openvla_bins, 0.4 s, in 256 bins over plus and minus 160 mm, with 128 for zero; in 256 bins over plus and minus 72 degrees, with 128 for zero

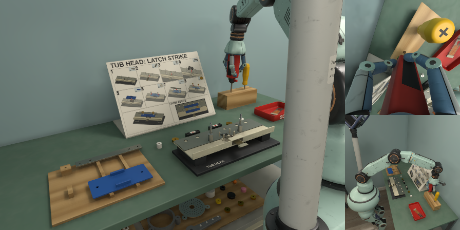R 277 -195 1100, -3 91 42, 49 38 -79, 36, tips 0 -21 143, 25 -3 142, -8 30 141. Base. Camera 422, -4 -92 -39

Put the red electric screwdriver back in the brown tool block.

129 142 134 128 128 128 42 128 108 141 157 133 149 110 155 150 128 128 128
